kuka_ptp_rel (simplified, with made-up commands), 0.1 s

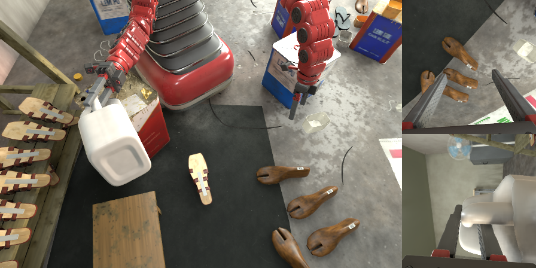R joints 43 -6 4 30 -46 -3 -29, 459 -516 604, 71 -69 16, 21 -1 -98, 24. L joints 22 20 -19 5 -20 -25 31, 700 86 377, 19 -3 -98, -27 96 -8, 80. Torso joints 314. Camera 912 -485 1102, -40 27 -88, 57 82 -1

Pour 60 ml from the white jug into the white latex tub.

R: PTP_REL {A1 0.53, A2 -0.03, A3 -0.59, A4 -0.09, A5 -0.13, A6 0.48, A7 -0.10}
R: GRIP(0.0)
